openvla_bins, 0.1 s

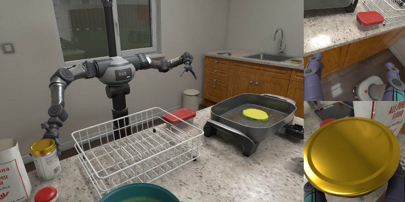R -387 192 753, 0 82 -58, -100 3 4, 83, tips 0 -50 96, 8 49 97, -8 49 97. L 239 -161 1343, -5 84 -54, -99 -11 -8, 83, tips 0 50 96, 8 -49 97, -8 -49 97. Camera 525, -4 -93 -37

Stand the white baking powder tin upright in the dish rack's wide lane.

128 128 128 128 128 128 245 128 130 128 128 126 128 128 126 128 128 128 128 128 128 128 255 128 128 128 128 128 128 128 128 128
